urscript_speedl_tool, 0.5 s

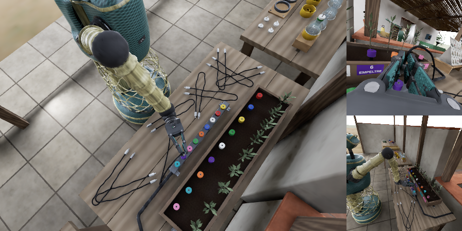R -5 979 255, 35 -1 -94, -94 0 -35, 11. Camera 1100, -5 91 41, 100 5 0

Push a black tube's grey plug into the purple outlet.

speedl(in_tool([-0.044, 0.006, -0.003, 0.00, 0.00, 0.00]), a=5)
rq_move(255)
